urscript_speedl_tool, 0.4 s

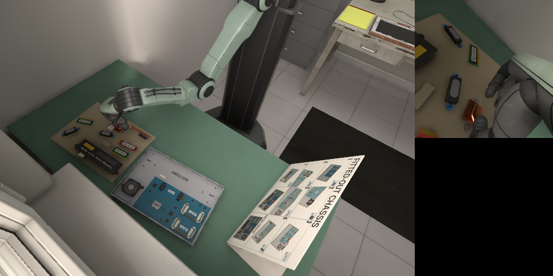R -323 803 606, 2 100 8, -83 -3 55, 22, tips 22 28 129, 23 84 130, 7 53 90, -13 48 80. Base. Camera 836, 6 82 56, 100 -7 0

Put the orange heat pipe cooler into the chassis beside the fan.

speedl(in_tool([-0.002, -0.003, 0.017, 0.01, 0.01, 0.01]), a=5)
rq_move(207)
set_thumb([0.000, 0.000, 0.000])
set_index([0.000, 0.000, 0.000])
set_middle([0.000, 0.000, 0.000])
set_ring([0.000, 0.000, 0.000])
set_base([0.000, 0.000, 0.000])
